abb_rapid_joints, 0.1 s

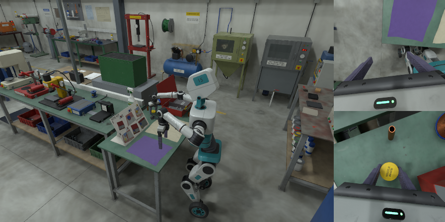R joints 88 33 -97 39 -96 74 -129, 666 -418 24, 18 -16 -97, -67 -75 0, 60. L joints 14 117 13 118 -53 101 -149, 292 379 275, 0 0 -100, 0 -100 0, 128. Torso joints 318. Base. Camera -59 1495 1219, 24 -83 -50, -96 -27 0
T_ROB_R: MoveAbsJ [87.5,32.5,-96.7,39.4,-96.2,74.3,-129.4], vmax, fine, tool0;
T_ROB_R: g_MoveTo 59.9;
T_ROB_L: MoveAbsJ [14.3,116.6,13.3,117.6,-53.1,100.8,-149.0], vmax, fine, tool0;
T_ROB_L: g_MoveTo 128.0;
Set_torso [317.8];
Set_base [0.0,0.0,0.0];

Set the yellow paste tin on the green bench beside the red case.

T_ROB_R: MoveAbsJ [88.4,33.2,-96.7,40.8,-96.2,75.1,-128.8], vmax, fine, tool0;
T_ROB_R: g_MoveTo 50.0;
T_ROB_L: MoveAbsJ [14.4,116.6,13.3,117.7,-53.2,100.9,-149.0], vmax, fine, tool0;
